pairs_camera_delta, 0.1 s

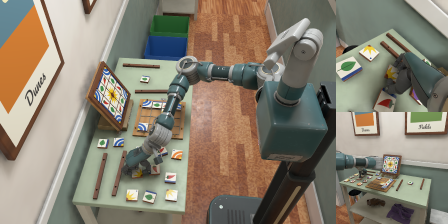R -126 257 1252, 3 77 64, -99 10 -8, 24, tips 17 20 107, 16 74 107, 7 43 67, -10 40 60, -21 40 54. Base. Camera 1105, 0 -67 -74

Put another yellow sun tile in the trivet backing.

position x=+1 y=-15 z=-9 rotation rx=+0.0 ry=+0.4 rz=+1.0 grip=-15 thumb thumb_x=+0 thumb_y=+9 thumb_z=-2 index index_x=+2 index_y=-10 index_z=-3 middle middle_x=+0 middle_y=+0 middle_z=-3 ring ring_x=+0 ring_y=+1 ring_z=-3 little little_x=+0 little_y=+1 little_z=-2 | base forward=+0 left=+0 turn_left=+0.0
